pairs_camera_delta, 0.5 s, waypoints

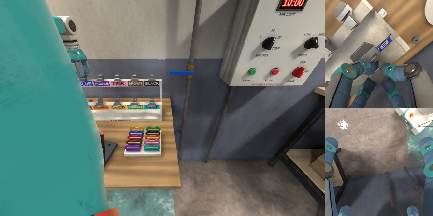R 503 -53 -39, 0 82 57, -58 -47 67, 126, tips 0 -73 123, 72 0 123, 0 72 123, -72 0 123. L -416 -174 638, -1 81 58, -100 0 -2, 13, tips 0 14 122, 14 0 122, 0 -13 121, -14 0 122. Base. Head 55 35. Camera 454, 0 -82 -57

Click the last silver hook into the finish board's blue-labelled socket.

R: position x=-1 y=+0 z=+0 thumb thumb_x=+0 thumb_y=+0 thumb_z=+0 middle middle_x=+0 middle_y=+0 middle_z=+0 | L: position x=-1 y=+15 z=+10 rotation rx=-0.2 ry=+0.0 rz=-0.2 grip=-13 thumb thumb_x=+0 thumb_y=-32 thumb_z=-27 index index_x=-43 index_y=+0 index_z=-44 middle middle_x=+0 middle_y=+40 middle_z=-42 ring ring_x=+43 ring_y=+0 ring_z=-45 | base forward=-1 left=+0 turn_left=+0.0
